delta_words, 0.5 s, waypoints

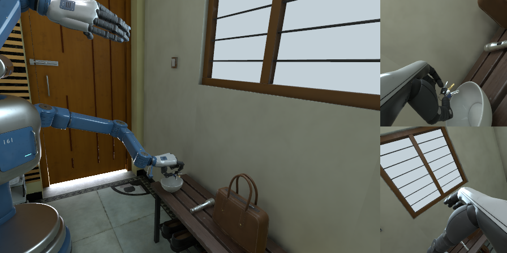R -326 -124 849, 29 40 87, 95 -16 -25, 136, tips 21 -16 175, 30 148 177, 6 149 178, -18 150 173, -40 147 146. L -51 667 1259, 36 80 47, -84 51 -21, 21, tips 24 -38 155, 24 -96 157, 9 -64 89, -15 -61 79, -32 -59 72. Camera 780, 2 26 97, 100 -7 0

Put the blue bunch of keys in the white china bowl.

R right 0 tipaway 0t500500500 L right 3 down 14 near 1 close 15t500491497i502508497m500500500r500500500l501500500
